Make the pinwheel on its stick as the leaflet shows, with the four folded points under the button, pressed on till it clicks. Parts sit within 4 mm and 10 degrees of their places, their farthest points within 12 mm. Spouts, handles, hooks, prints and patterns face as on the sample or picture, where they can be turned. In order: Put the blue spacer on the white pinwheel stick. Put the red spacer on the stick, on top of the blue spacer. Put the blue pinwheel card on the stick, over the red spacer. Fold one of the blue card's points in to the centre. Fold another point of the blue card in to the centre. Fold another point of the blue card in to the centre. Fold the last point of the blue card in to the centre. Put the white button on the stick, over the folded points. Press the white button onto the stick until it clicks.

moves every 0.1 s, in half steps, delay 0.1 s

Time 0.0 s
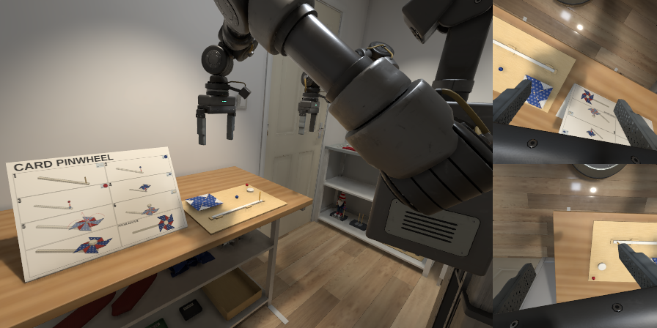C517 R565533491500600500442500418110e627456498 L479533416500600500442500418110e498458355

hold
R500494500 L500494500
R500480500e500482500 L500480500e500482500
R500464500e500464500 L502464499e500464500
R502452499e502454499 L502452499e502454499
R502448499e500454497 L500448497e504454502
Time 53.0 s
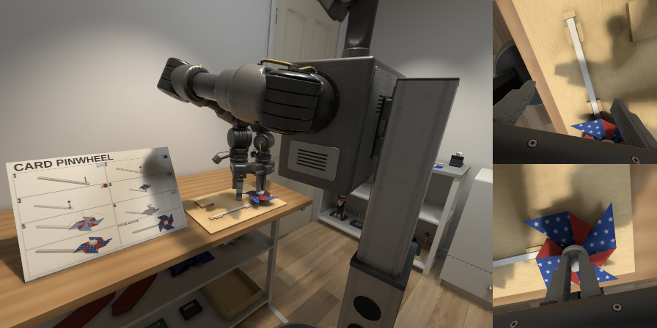C517 R519598480499600501577500564012e544503528 L494590452499600500483500599100e450491425

R500530500
R500532500
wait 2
R500520500e497508497
R501506501
R503482506
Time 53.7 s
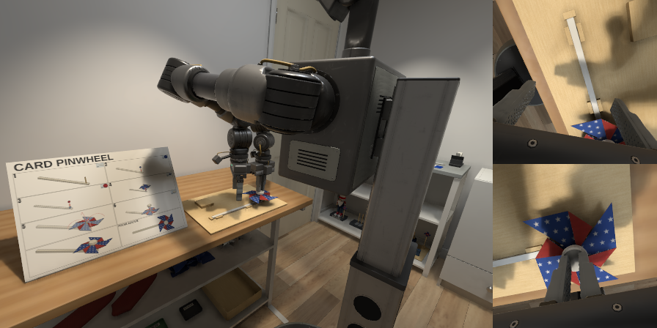C517 R519598480499600501577500564012e544502528 L494591452499600500483500598100e450491425

R507458513
R518448530
R532454547500500500540
R542464566500500500540
R546468575499500499540
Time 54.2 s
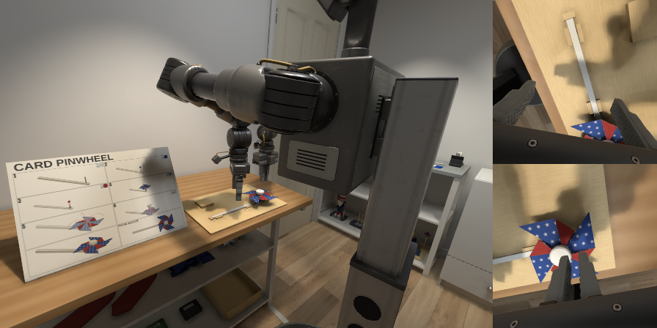C517 R524587487500600500577500564014e550494533 L494590452499600500483500598100e450491424

R546472575499500499539
R543474570e584474535
R532480553e565478523
R519488531e537488512
R507494513
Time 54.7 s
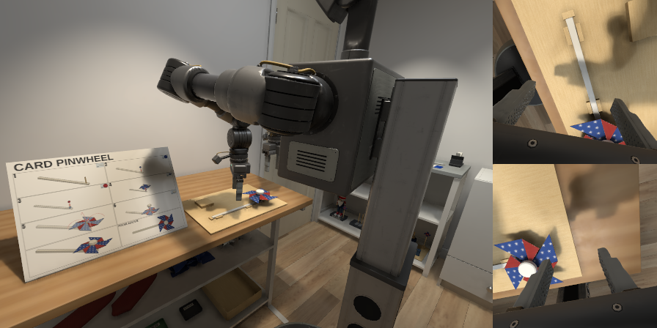C517 R535581505500600499577501564060e572488544 L494590452499600500483500598100e450491424

hold
R500502500
hold
hold
hold
hold
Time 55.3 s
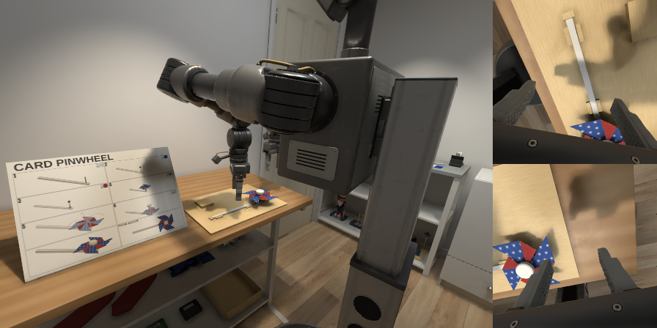C517 R535581506500600500577500564060e574487545 L494591452499600500483500598100e450491425

hold
hold
hold
hold
hold
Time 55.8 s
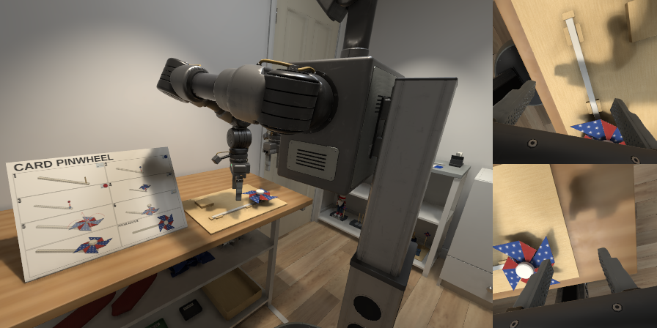C517 R535581506500600500577500564060e574487545 L494591452499600500483500598100e450491425

hold
hold
hold
hold
hold
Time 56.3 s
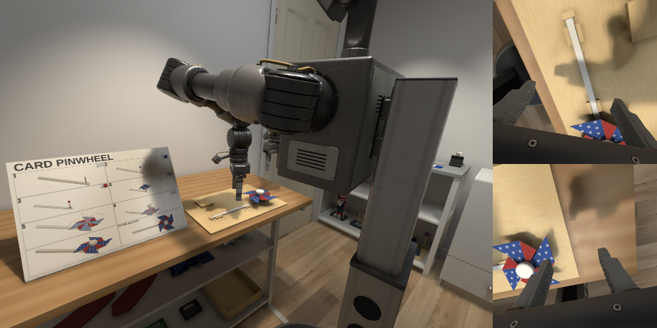C517 R535581506500600500577500564060e574487545 L494591452499600500483500598100e450491425

done
